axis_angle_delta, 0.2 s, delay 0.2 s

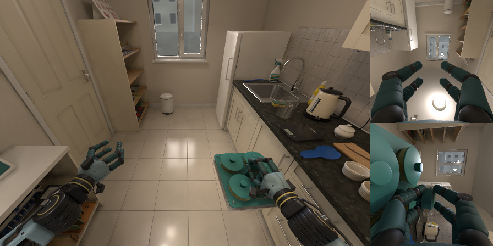R 491 -258 692, 98 16 -14, 14 3 99, 11, tips 19 -16 131, 19 11 130, -19 11 129, -19 -18 131. L 516 259 744, 98 -17 -1, 17 98 0, 34, tips 19 25 131, 19 -25 131, -19 -25 131, -19 25 131. Base. Head 0 34. Camera 142 -1 1112, 82 0 -57, 0 -100 0

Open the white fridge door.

right position: -0.1 0.0 0.3; rotation: 0.21 -0.98 0.00 0.2; gripper: 0.0; thumb: -0.1 2.8 -1.5; index: 0.0 -3.5 -2.5; middle: 0.0 -3.4 -2.5; ring: 0.0 4.1 -2.7
left position: 0.0 0.0 0.0; rotation: -0.90 -0.45 -0.01 0.1; thumb: 0.0 0.0 0.0; index: 0.0 -0.1 0.0; middle: 0.0 -0.1 0.0; ring: 0.0 -0.1 0.0
base: 1.3 0.0 0.0
